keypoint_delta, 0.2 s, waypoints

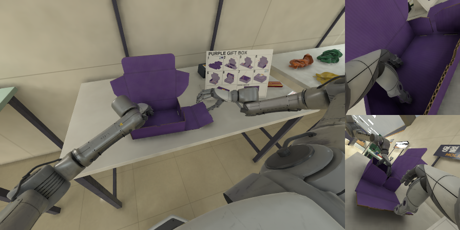R 174 509 572, -64 76 13, -75 -65 13, 73, tips 11 2 133, 25 91 136, 6 91 135, -12 91 131. L -147 570 507, 0 100 3, -31 3 -95, 98, tips 9 8 133, 25 -107 135, 6 -106 135, -12 -108 132. Base. Head -27 46. Camera 1387, 0 72 70, 100 0 0

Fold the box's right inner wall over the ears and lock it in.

R484486498484489499509507497t503519500i500500500m500500500r500500500 L498516499508498512498500483t501492502i500500500m502495501r500500500 B500500500 E501500
